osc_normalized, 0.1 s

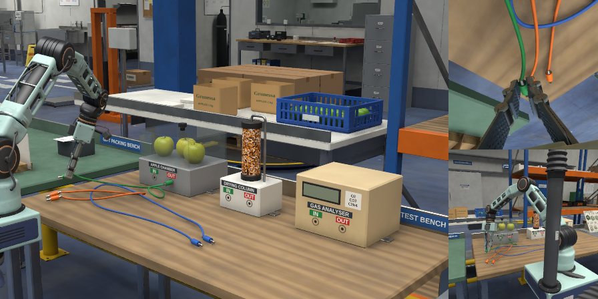R 458 293 83, -30 19 -93, -55 -84 1, 14. Base. Camera -739 -1525 651, 72 66 -22, 67 -74 0

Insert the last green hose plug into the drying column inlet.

[0.032, -0.090, 0.117, -0.005, 0.016, -0.151, 0.99, 0.000, 0.000, 0.000]
